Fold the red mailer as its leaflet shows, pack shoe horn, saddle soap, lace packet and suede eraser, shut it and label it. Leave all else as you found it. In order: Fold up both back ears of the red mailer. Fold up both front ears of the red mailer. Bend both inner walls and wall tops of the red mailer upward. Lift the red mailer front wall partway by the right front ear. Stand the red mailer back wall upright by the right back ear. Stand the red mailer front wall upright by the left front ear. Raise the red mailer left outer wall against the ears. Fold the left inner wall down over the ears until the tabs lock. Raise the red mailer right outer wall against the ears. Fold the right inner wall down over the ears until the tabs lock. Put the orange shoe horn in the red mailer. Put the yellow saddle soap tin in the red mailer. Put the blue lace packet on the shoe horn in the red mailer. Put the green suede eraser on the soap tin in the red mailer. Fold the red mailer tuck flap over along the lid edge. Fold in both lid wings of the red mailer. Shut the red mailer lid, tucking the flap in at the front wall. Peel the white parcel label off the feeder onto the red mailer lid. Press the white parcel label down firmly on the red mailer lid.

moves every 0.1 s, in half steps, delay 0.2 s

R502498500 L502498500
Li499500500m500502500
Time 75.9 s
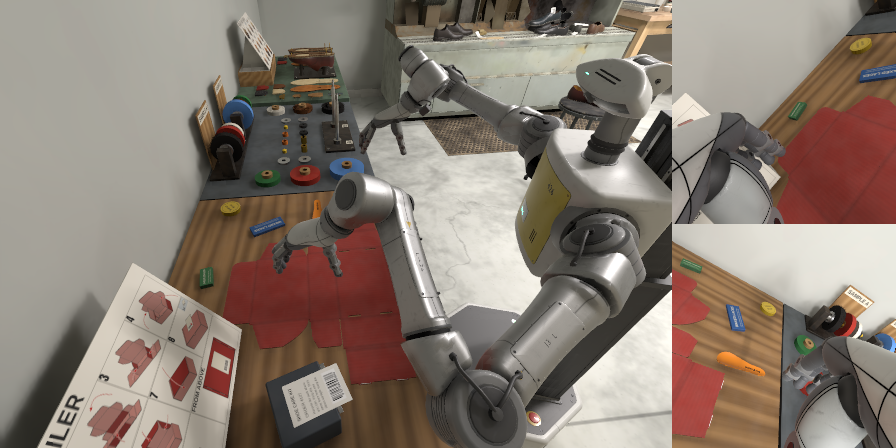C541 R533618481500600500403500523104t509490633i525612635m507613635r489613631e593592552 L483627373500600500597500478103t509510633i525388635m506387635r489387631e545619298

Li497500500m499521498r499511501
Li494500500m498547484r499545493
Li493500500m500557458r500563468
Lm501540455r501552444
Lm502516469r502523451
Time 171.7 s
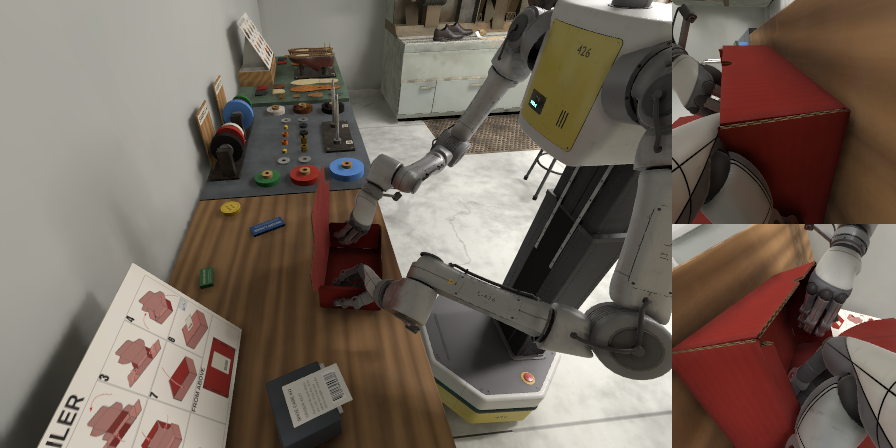C541 R502664432439579506491500400036t511505635i525558635m506557635r488553631e595634512 L498667383419557508490499400006t514477633i524455632m506454633r489448631e616623327

Rt499506500i498490497m500498500r500498500 Lt500492498
Rt501519497i497485495m500492499 Lt500492498
Rt501519496i497484495m500492499 Lt499492499
Rt501516497m500493499 L502510504t499492499
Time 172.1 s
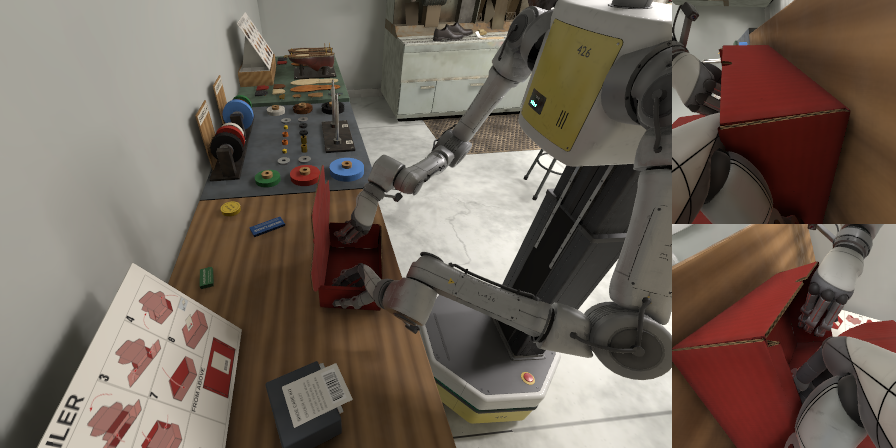C541 R502664433437577506491500400029t512511635i525558636m506554633r488552631e597634512 L498667383419557508490499400006t514476633i524455632m507454633r489448631e616623327

Rt500514497i496486494m500494498 Lt499492499
Rt500515497 Lt499492498
Rt500516497i497487494m499494497 Lt499492498
R500500506t500517497 Lt499492498
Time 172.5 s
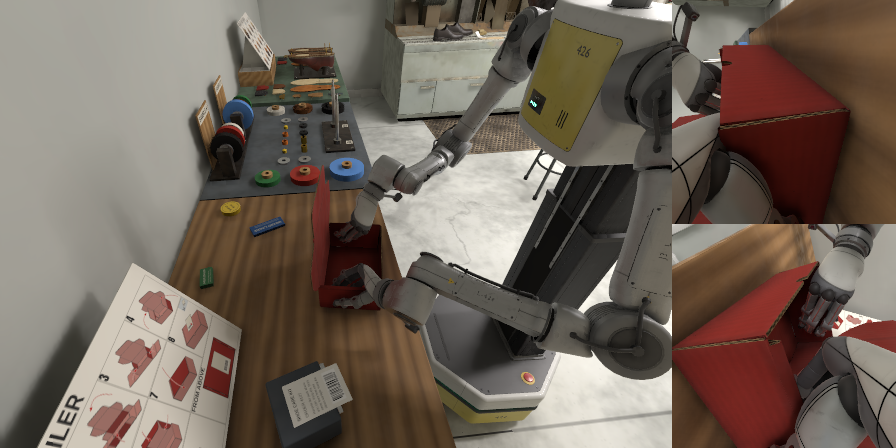C541 R502664433437578506491500400016t513519634i525553635m506550635r488551631e597634512 L498667383419557508490499400006t514476633i524455632m507454633r489448631e616623327

Rt500518497i496487494m499493496 Lt499492499
Rt500518496 Lt499492499
Rt501521496i495486494 Lt499492499
R500500504500500504500t501522495m500493495 Lt499492499
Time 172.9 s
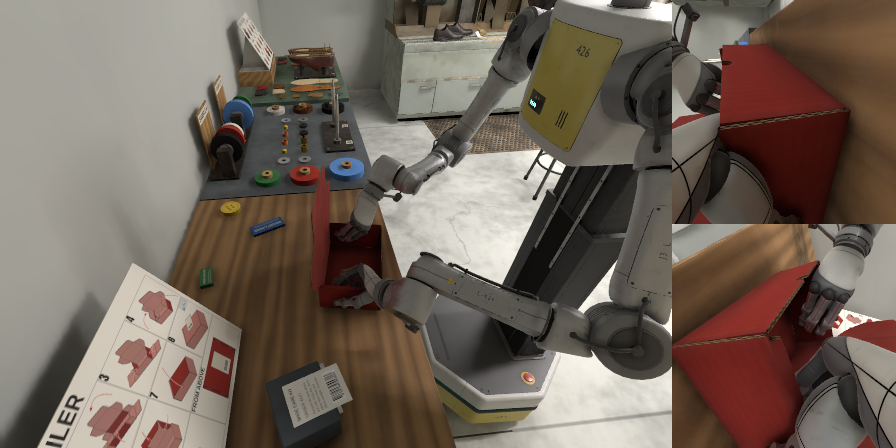C541 R502664433437577506490500400013t514521633i526552635m506549634r488551631e597634512 L498667383419557508490499401006t514476633i524455632m507453633r489448631e616623327

R502504506501498518500t501523495i500485493m500492495 Lt499492499
R503510510502494530500t500523494 Lt499492498
R505516510502492534500t499520496i500488495m498495498 Lt499492498
R506524506500490532500t498515497i498491496 Lt499492498
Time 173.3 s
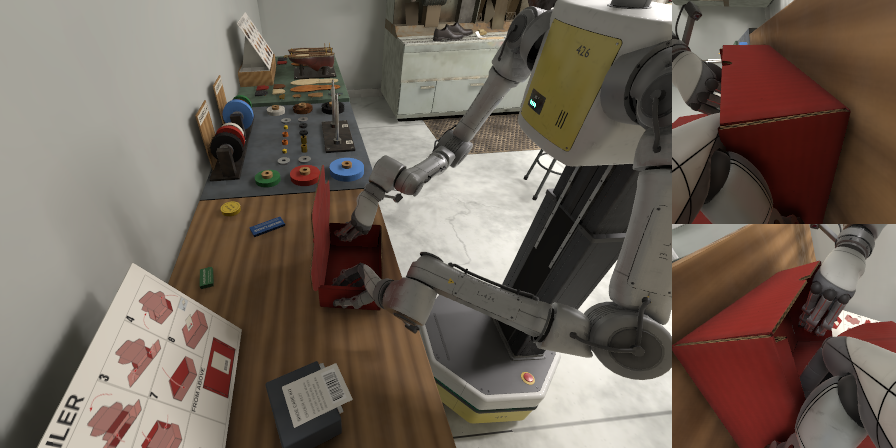C541 R502664433433574506491500400011t514522633i521550634m508549634r488551631e599635513 L498667383419557508490500401006t514476633i524455632m507453633r489448631e616623327

R504530504501494528500t498513498i497493497 Lt499492499
R504534504501498520500t498512497i498496498m499497498 Lt499492499
R504532504501500514500t500513498i498493497m500498499 Lt499492499
R502536504501498514500t500513497m500499499 Lt500492499
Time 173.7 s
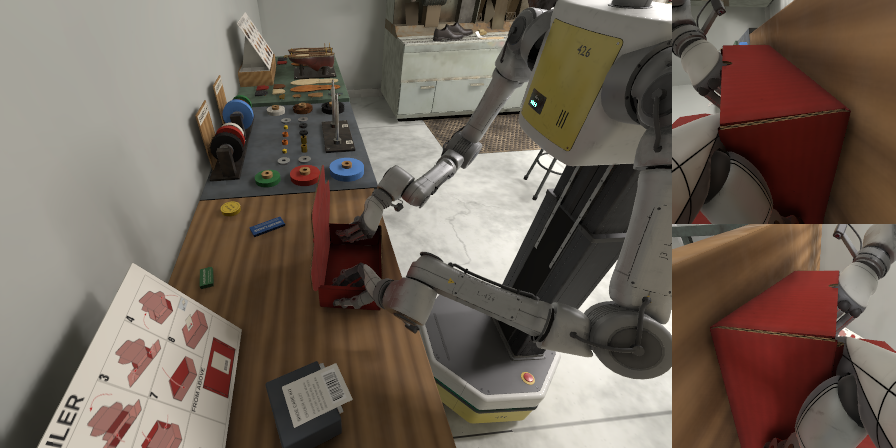C541 R502666434418557503496499400007t514524633i523548633m506547634r488551631e608637513 L498667383418557508490500401006t514476633i524455632m507453633r489448631e616623327

Rt500513498 Lt500492498
R502530506t500513498 Lt500492498
Rt500513497i500497498 Lt500492499
Rt500513497 Lt500492499
